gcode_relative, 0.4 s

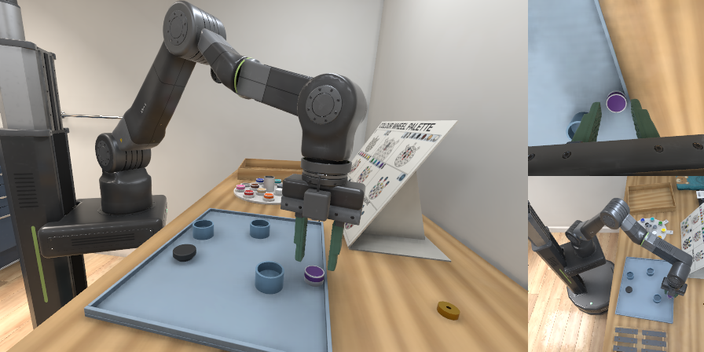R 421 -556 48, 0 0 -100, 72 -70 0, 40. Camera 227 -847 249, 32 92 -22, 95 -32 5

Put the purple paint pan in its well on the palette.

G91 G1 X-0.8 Y-1.0 Z-2.7
